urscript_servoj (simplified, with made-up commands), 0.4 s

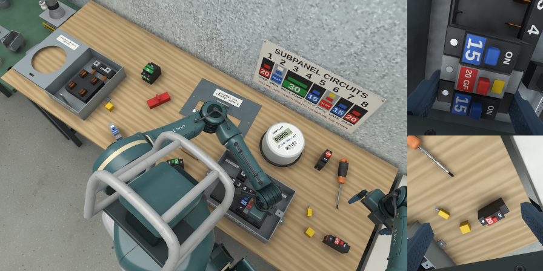R joints 119 48 -125 79 -69 82 26, 529 -346 1022, 0 0 -100, -4 -100 0, 110. L joints 81 -3 -97 96 80 -85 -155, 321 -105 876, 0 1 -100, 96 27 0, 75. Torso joints 392. Base. Camera 26 -137 1977, 28 31 -91, 76 -65 1
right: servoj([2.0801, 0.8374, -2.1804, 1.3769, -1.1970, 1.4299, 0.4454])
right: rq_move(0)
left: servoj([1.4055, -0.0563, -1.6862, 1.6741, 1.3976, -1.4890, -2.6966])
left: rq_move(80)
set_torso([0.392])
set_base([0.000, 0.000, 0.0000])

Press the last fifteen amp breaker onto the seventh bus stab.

right: servoj([2.0785, 0.8374, -2.1810, 1.3771, -1.1975, 1.4280, 0.4452])
left: servoj([1.4083, -0.0566, -1.6819, 1.6737, 1.4016, -1.4929, -2.6977])
left: rq_move(52)
set_base([0.000, 0.000, 0.0001])
